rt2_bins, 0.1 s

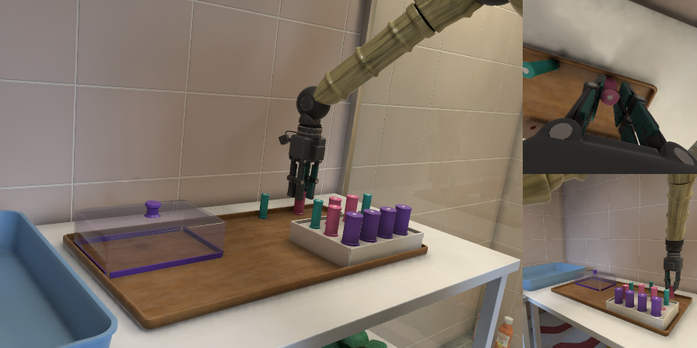R 859 -383 68, 1 0 -100, -12 -99 0, 26. Camera 96 612 372, 66 -72 -21, -72 -69 11

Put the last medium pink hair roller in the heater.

0 128 128 134 128 128 128 215
